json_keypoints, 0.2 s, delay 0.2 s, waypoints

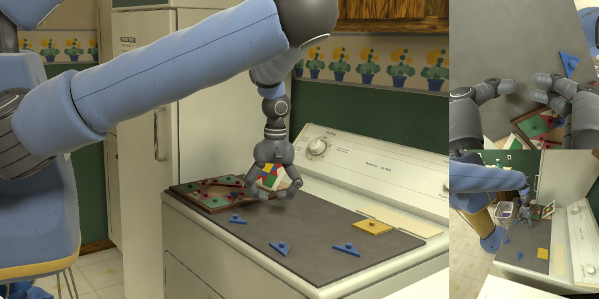R 690 -64 63, 0 1 -100, -93 36 0, 24, tips 0 -24 158, 15 23 160, -15 22 160. Base. Camera 153 -1168 523, 33 91 -25, 94 -33 1
{"arm": {"points": [690.0, -65.3, 182.9, 710.4, -72.3, 62.8, 669.2, -56.7, 63.0], "thumb": [0.0, -24.3, 158.2], "index": [15.2, 22.6, 160.0], "middle": [-15.2, 21.9, 160.1]}, "base": [0.0, 0.0, 0.000]}

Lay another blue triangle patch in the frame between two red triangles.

{"arm": {"points": [723.1, -163.7, 183.2, 741.4, -175.2, 63.2, 703.8, -152.3, 63.3], "thumb": [0.0, -24.8, 158.5], "index": [15.2, 22.5, 160.1], "middle": [-15.2, 21.6, 159.8]}, "base": [0.0, -0.1, -0.001]}
